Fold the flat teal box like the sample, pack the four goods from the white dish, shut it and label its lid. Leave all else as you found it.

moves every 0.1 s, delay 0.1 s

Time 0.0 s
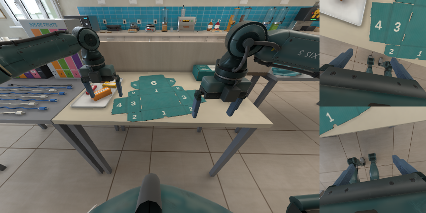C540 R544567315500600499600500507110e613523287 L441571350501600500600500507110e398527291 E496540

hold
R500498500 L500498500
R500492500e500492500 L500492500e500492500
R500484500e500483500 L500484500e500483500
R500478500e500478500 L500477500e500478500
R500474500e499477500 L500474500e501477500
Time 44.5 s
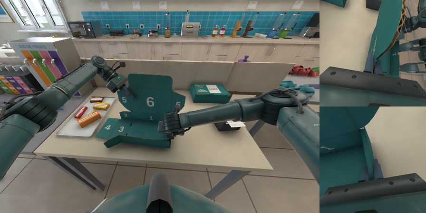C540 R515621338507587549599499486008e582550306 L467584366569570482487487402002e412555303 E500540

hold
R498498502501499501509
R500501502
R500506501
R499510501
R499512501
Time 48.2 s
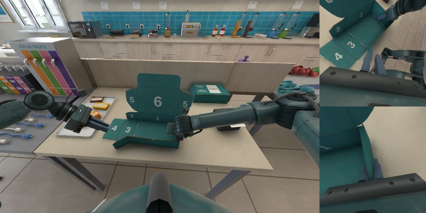C540 R524624339506587548599500487008e591550303 L446594320570570510534479409013e368552252 E500540

L513537470497488500500
L514542477498489500500
L511539491499491500500
L501526514499495500500
L492514534
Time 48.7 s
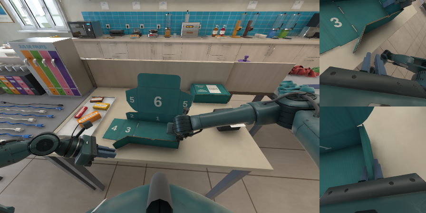C540 R524624339506587548599500487008e591550303 L453615306567570522553475419013e367551244 E500540

L492507543
L495503543499499500500
L497501540495494499500e510513525
L502500536491491497500e511510526
L511499532490490497500
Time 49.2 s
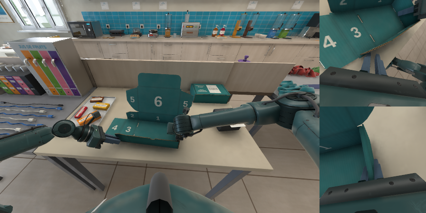C540 R525624339507587548599500486008e591550303 L449619327567571522556471423013e371561256 E500540

L520500527491489497500
L527500520491489497500
L531500511490490497500
R499502500502499500500 L533499501490490497500
L532500491491489497500
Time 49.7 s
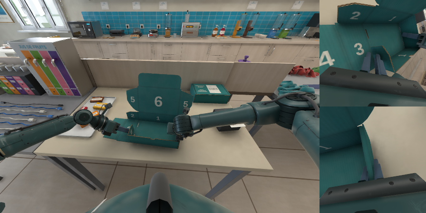C540 R525624339507587548599500486008e591550303 L463619340567571522568453444013e380567271 E500540

L529500482491489497500
R499503500 L521500480492491497500
L511500488495496498500
L503500496498499499500
hold
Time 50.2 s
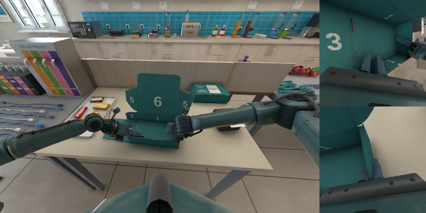C540 R524624339506587549599500487008e591550303 L473619333567571523573444460013e381568272 E500540

hold
hold
L491485509498498500500
L481470518496496499500
L474467523495495498500
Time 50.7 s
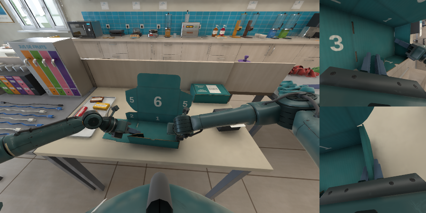C540 R524624339506587549599500487008e591550303 L471615335567571523573442463013e381567272 E500540

L470474525495495498500
L466482527495495499500e497488502
Re498500501 L464489528495495499500
L466492531495494498500
L471495535495494498500
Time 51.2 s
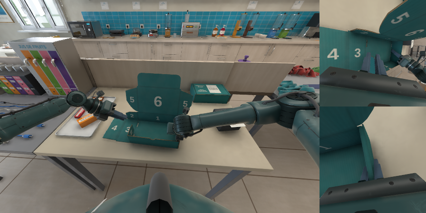C540 R525624339506587549599500487008e591550303 L453603349567571522574437477013e379561273 E500540

L484500541495495499500
L497505544496495499500
L506512543496496499500
L511520538497496500500
L516531523
